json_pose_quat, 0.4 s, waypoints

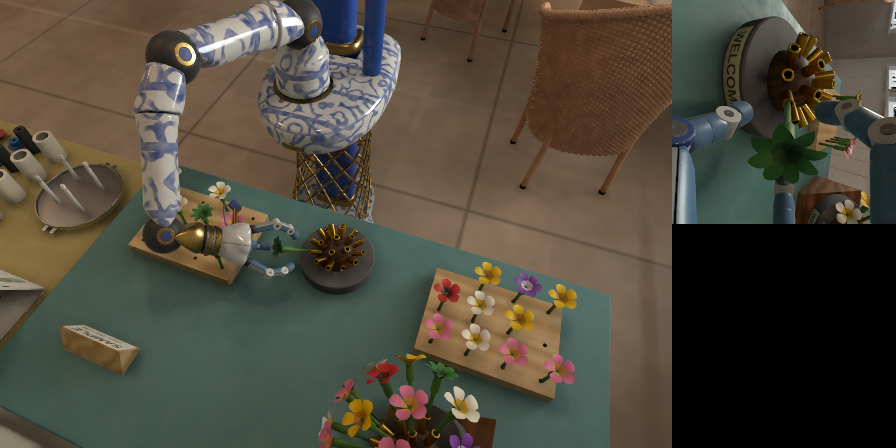R 507 145 94, -45 75 -49, 33 65 69, 58, tips 0 -37 147, 32 19 147, -32 18 146. Base. Camera 931 430 867, -55 -22 -81, -35 94 -1
{"arm": {"position": [0.507, 0.145, 0.094], "rotation": [0.289, -0.054, -0.860, -0.416], "gripper": 0.058, "thumb": [0.000, -0.037, 0.147], "index": [0.032, 0.019, 0.147], "middle": [-0.032, 0.018, 0.146]}, "base": [0.000, 0.000, 0.000]}

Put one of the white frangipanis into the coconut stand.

{"arm": {"position": [0.527, 0.084, 0.151], "rotation": [0.255, -0.036, -0.884, -0.390], "gripper": 0.062, "thumb": [0.000, -0.039, 0.147], "index": [0.034, 0.020, 0.147], "middle": [-0.033, 0.019, 0.146]}}
